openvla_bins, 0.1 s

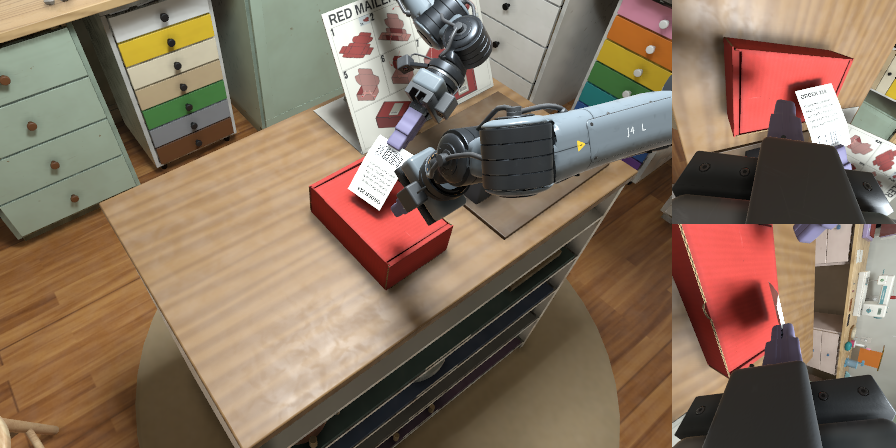R 108 -143 899, -57 82 8, -39 -18 -90, 0. L 107 -27 824, -30 28 91, -52 -85 9, 0. Base. Camera 787, 0 -63 -78

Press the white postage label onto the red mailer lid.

124 133 127 125 135 137 0 128 128 128 128 128 128 1 128 128 128
